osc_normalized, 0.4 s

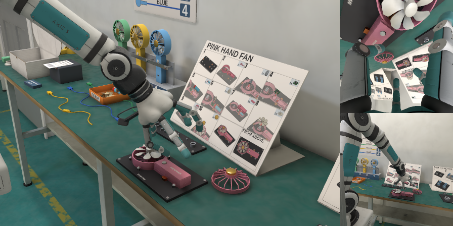R 562 -252 105, 54 -27 -80, 82 -3 57, 92, tips 0 -54 147, 111 -36 131, 32 44 147, -32 43 147, -109 -35 133. Base. Camera 63 -948 545, 51 76 -40, 83 -56 0

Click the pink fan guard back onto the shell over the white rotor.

[0.135, -0.234, -0.002, -0.014, 0.057, -0.006, -0.28, 0.000, 0.000, 0.000, 0.008, -0.005, -0.009, 0.000, 0.000, 0.000, 0.000, 0.000, 0.000, 0.007, -0.001, 0.007, 0.000, 0.000, 0.000]
